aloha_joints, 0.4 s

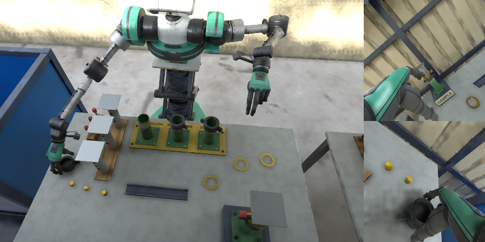R joints 60 37 -34 39 49 -45 -1, 679 -473 30, 0 -1 -100, 98 -18 0, 96, tips 15 -9 124, 24 102 126, 6 102 126, -10 40 66, -21 39 59. L joints 90 107 -65 129 75 -39 30, 491 370 392, 48 -4 -88, -87 8 -48, 95, tips 15 8 124, 23 -102 126, 6 -102 125, -10 -40 66, -22 -39 59. Torso joints 209. Base. Camera 1081 197 1074, -58 -9 -81, -14 99 -1
[1.570, 1.860, -1.127, 2.253, 1.306, -0.688, 0.522, 0.99, 0.015, 0.008, 0.124, 0.023, -0.102, 0.126, 0.006, -0.102, 0.125, -0.010, -0.040, 0.066, -0.022, -0.039, 0.059, 1.046, 0.645, -0.590, 0.676, 0.855, -0.791, -0.010, 1.00, 0.015, -0.009, 0.124, 0.024, 0.102, 0.126, 0.006, 0.102, 0.126, -0.010, 0.040, 0.066, -0.021, 0.039, 0.059, 0.209, 0.000, 0.000, 0.000]

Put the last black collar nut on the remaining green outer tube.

[1.570, 1.860, -1.127, 2.253, 1.306, -0.688, 0.522, 0.99, 0.016, 0.008, 0.124, 0.023, -0.102, 0.126, 0.005, -0.101, 0.125, -0.010, -0.040, 0.066, -0.022, -0.039, 0.059, 1.044, 0.646, -0.591, 0.679, 0.853, -0.788, -0.007, 0.90, 0.015, -0.003, 0.125, 0.024, 0.099, 0.126, 0.006, 0.098, 0.126, -0.010, 0.040, 0.066, -0.021, 0.040, 0.059, 0.209, 0.000, 0.000, 0.000]
